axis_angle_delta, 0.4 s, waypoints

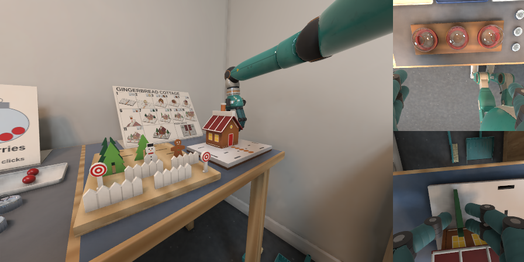R 563 -532 74, -9 -1 -100, -99 -5 9, 17, tips 0 -17 145, 12 16 147, -12 16 146. L 355 323 296, 0 0 -100, 0 -100 0, 126, tips 0 75 145, 12 -74 147, -12 -74 147. Base. Head -34 10. Camera 168 -52 168, 81 -55 -18, -56 -83 0

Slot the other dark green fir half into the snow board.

right position: 0.0 2.9 12.5; gripper: 1.6; thumb: 0.0 0.0 0.1; index: 0.0 0.0 0.0; middle: 0.0 0.0 0.0
left position: 0.0 0.0 0.0
base: 0.0 0.0 0.0
head: -0.1 0.1
